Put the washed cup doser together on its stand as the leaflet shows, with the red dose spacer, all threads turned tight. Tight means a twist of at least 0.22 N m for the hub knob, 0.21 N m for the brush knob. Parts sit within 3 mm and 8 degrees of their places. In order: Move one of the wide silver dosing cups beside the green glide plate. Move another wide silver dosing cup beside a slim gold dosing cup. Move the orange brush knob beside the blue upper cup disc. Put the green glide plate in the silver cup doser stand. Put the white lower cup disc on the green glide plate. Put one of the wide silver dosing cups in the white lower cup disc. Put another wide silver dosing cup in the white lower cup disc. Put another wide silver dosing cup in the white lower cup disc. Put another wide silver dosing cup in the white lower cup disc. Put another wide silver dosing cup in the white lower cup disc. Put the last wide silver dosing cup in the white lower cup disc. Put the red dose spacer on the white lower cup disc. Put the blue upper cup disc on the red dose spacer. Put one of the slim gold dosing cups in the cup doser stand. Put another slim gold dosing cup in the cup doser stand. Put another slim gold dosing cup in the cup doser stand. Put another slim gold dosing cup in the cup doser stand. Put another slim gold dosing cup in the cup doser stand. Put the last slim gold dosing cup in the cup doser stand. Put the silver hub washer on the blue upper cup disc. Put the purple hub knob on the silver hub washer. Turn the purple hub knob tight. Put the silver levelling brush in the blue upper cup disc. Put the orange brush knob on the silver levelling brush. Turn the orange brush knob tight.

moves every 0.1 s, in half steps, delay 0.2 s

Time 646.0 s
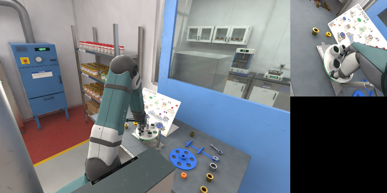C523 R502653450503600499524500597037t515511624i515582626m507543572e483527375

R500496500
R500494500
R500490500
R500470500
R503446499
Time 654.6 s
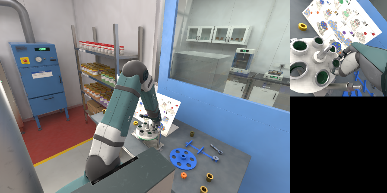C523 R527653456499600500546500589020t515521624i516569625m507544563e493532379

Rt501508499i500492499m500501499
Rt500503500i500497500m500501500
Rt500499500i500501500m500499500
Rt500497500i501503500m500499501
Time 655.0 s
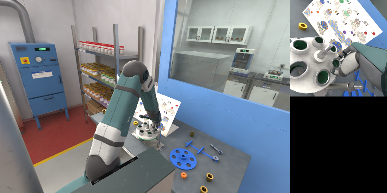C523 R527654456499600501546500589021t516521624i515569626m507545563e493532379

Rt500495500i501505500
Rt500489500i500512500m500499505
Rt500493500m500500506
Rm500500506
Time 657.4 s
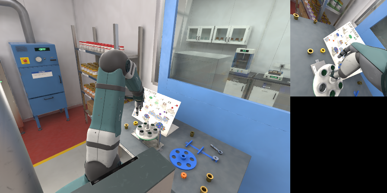C523 R494622466499600500521500598037t516511624i516583626m506543574e478522364

hold
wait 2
Rt500499500i500501500m500500501
Rt499495501i501507501m499501512
Rt499486501i503515501m498510532
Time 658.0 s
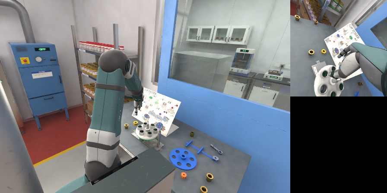C523 R493622466498600500521500598037t516511625i516583626m506543574e477522364

Rt500481499i505519499m498538546
Rt500483497i505515497m498559536
Rm500544519
Rt500495499i501504499m500526502
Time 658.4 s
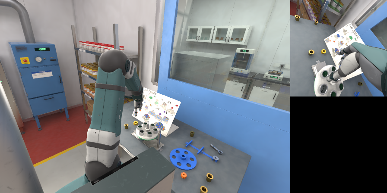C523 R493622466498600500521500598072t515495625i519601626m504565617e477522364

Rm500512499
hold
B498500497
B490500486
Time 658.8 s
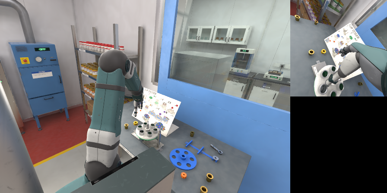C523 R493622466498600500521500598096t515488623i521606624m504605625e477522364

B478501469
B466501453
R504498495 B458502442
R501498498 B452503433
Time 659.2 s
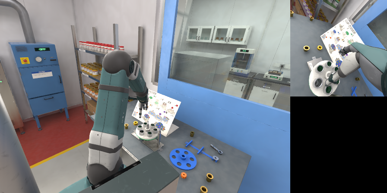C523 R506622460499600500527501596096t515488623i521606624m504606625e482522361

B450503430
B451503433
B456503439
B463502448
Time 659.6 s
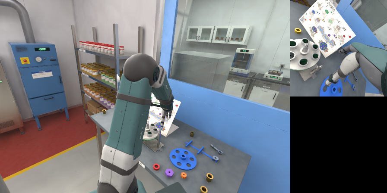C523 R548622432498600500547500588096t515488623i521606624m504606625e504522339

B473501464
R499502502 B485501480
R498502504 B491500498
R497502505 B484500516
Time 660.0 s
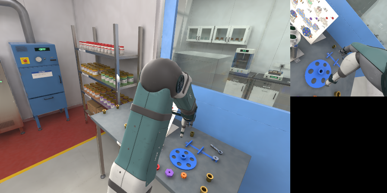C523 R567622414498600501557500582096t515488623i521606624m504606625e513522326

B469499532
R501496489 B455499543
R500496491 B450498548
B453498546
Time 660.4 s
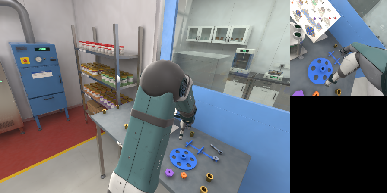C523 R562622410498600500552501585096t515488623i521606624m504606625e513522321

B463499536
R500502504 B478500520
hold
R499502506
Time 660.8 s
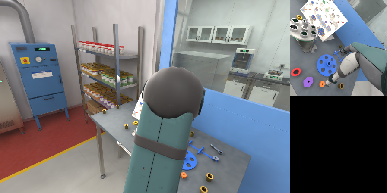C523 R553622398498600501541500591096t515488623i521606624m504606625e515521302

hold
hold
hold
hold
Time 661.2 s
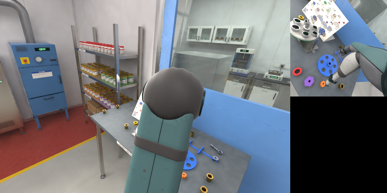C523 R552622399498600500541500591096t515488623i521606624m504606625e515522303

hold
R485514499500496500500t500516501i500485501m500488500
R467530500500492500500
R449552500501488498500t500514500i500487500m500488500
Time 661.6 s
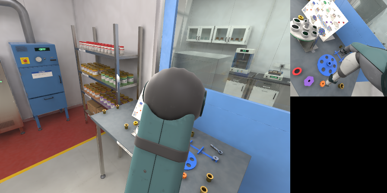C523 R551623398498600500540500591096t515492624i521602625m504604625e515522303

R437572501500486500500t500511500i500489500m500488500
R433586501500484500500t500507500i500495500m500488500
R433596501500484500500t500505500i500495500m500495500
R440604500500486500500t500501500i500499500
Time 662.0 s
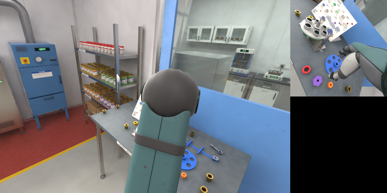C523 R540637399499600500531500595062t515509624i521585625m504587625e515524309

R449606500500488500500t500504500i500497500m500499500
R460602501500492500500t500501500i500498500m500497500
R469594501500494500500t500503500i500497500m500498500
R480572500502496501500t500499500i500499500m500498500
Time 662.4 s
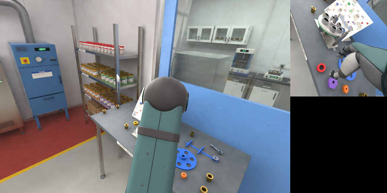C523 R529659399500600499523501597056t515512624i521582625m504584625e515533324

R487550500i500501500
R494526499i500501500
hold
hold
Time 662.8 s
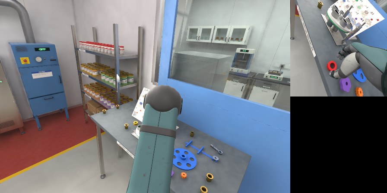C523 R526671399500600500521500598055t515512624i521582625m504582625e516539331

hold
hold
hold
R499498502
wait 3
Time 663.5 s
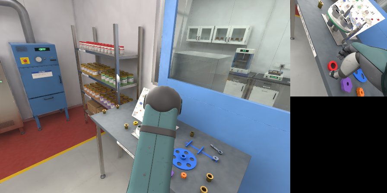C523 R526671399500600500521500598056t515511624i521582625m504582625e516539332

R500512500t500505500i500495500m500495500
R500524500
R502528501t500505500i500495500m500495500
R502524501t500504500i500495500m500495500
R500514500t500504500i500495500m500495500
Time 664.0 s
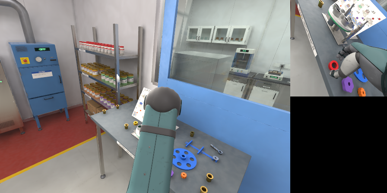C523 R526674399500600500521500598048t515515624i521578625m504578625e516542334

Rt500504500i500495500m500495500
Rt500504500i500495500m500495500
Rt500504500i500495500m500495500
Rt500504500i500495500m500495500
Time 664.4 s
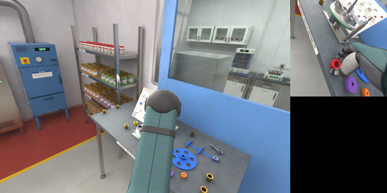C523 R526677399500600500521500598037t515520624i521572625m504572625e516543336

Rt500499500i500499500m500495500
R500496500t500504499i500498499m500500499
R500490500t500508499i500496499m500499499
R500472500t501513498i500494499m500499499
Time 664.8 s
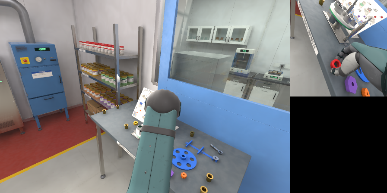C523 R526677399500600500521500598033t515520625i521569626m504568626e516543335

R500452504500498500500t501511498i500494499m500497499
R495428524498496499500t501511498i500492498m500495499
R488414549500494500500
R481416577500494500500i499492498
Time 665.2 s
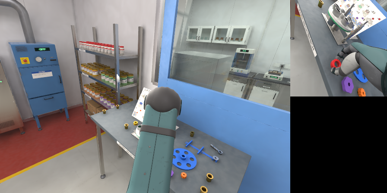C523 R526669400500600500521500598031t515523624i521568626m504569625e515538330

R477424595500492500500
R475430603500492500500
R473432604500492500500
R473430604500492500500
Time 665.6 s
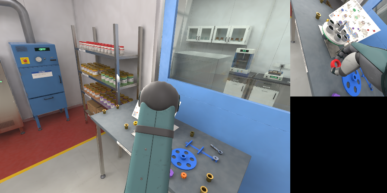C523 R522652417500600500515500599031t515522624i521568625m504568625e512536328

R473430604502494501500
R473430604502494501500
R473434603502494501500
R473450598502494501500
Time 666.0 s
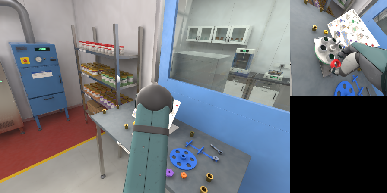C523 R517637439500600499511501599031t515522624i521568625m504568625e509542335

R478472589502496501500
R487506556
R493528523
R497522505
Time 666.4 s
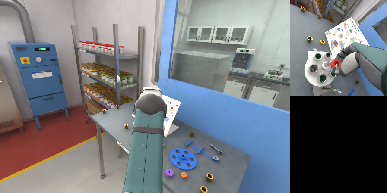C523 R512629459500600499507501600031t515522624i521568625m504568625e508554345

hold
R500502500
hold
hold
